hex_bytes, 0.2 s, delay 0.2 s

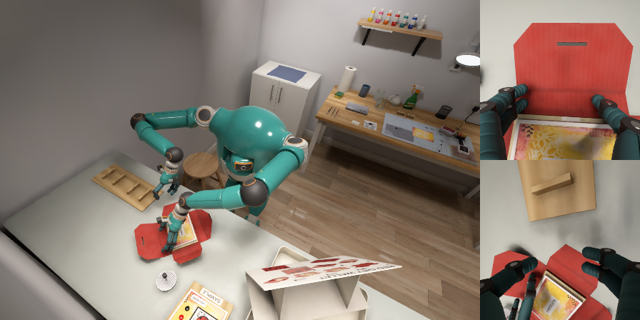R -302 904 691, -28 93 -23, 55 35 76, 59, tips 0 -39 137, 12 37 138, -12 37 138. L -269 960 500, -48 84 -27, -42 5 91, 92, tips 0 55 146, 12 -53 146, -12 -54 147. Base. Camera 981, 5 68 73, 100 -7 0

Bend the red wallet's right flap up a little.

80983791F8008008008858008008008008008008008008008008008008008008003F6800800800800800800800800800800800800
